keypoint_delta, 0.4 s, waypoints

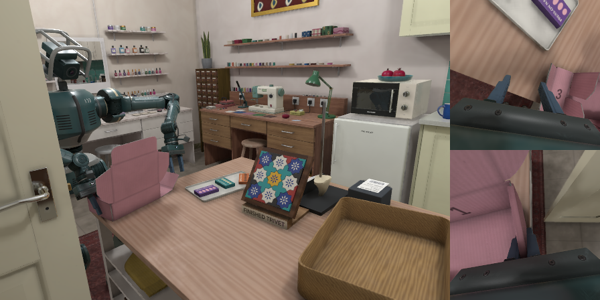R -494 533 1024, 42 85 -31, -59 0 -81, 9. L -250 497 1345, 18 92 -36, -54 -22 -81, 58. Base. Camera 557, -1 29 96, 100 4 0

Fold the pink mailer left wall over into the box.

R499509501498498490508498504 L485476474451443448453499438 B500500500
